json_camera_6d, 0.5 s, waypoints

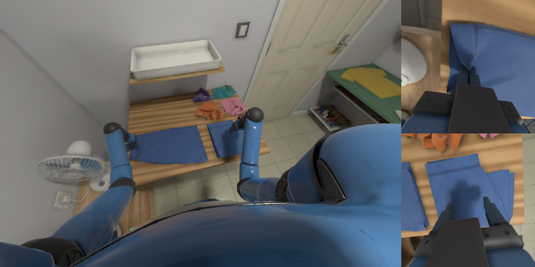R 222 -27 814, -9 24 97, 97 -21 14, 70. L -424 85 870, 8 47 88, 96 -27 5, 8. Base. Camera 1559, 0 -55 -84
{"right": {"position": [0.222, -0.027, 0.814], "rotation": [-0.239, -0.947, 0.213, 0.967, -0.212, 0.140], "gripper": 0.070}, "left": {"position": [-0.424, 0.085, 0.870], "rotation": [-0.265, -0.840, 0.475, 0.961, -0.273, 0.053], "gripper": 0.008}, "base": [0.000, 0.000, 0.000]}

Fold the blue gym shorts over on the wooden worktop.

{"right": {"position": [0.221, -0.027, 0.814], "rotation": [-0.239, -0.947, 0.214, 0.967, -0.213, 0.140], "gripper": 0.070}, "left": {"position": [-0.414, 0.063, 0.839], "rotation": [-0.263, -0.843, 0.469, 0.955, -0.297, 0.001], "gripper": 0.005}, "base": [0.000, 0.000, 0.000]}
